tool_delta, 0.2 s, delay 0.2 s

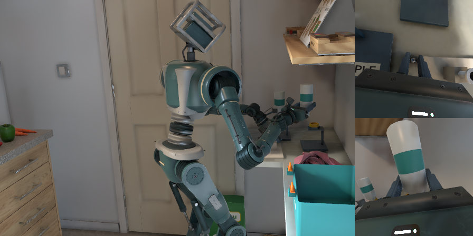R 576 416 1765, 78 -25 57, 59 0 -81, 55. L 494 649 1972, 60 77 -22, -35 -1 -94, 20. Base. Camera 675, -2 24 97, 100 6 0

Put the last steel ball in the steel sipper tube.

R500500500500500500497 L503501496500500500488 B500500500
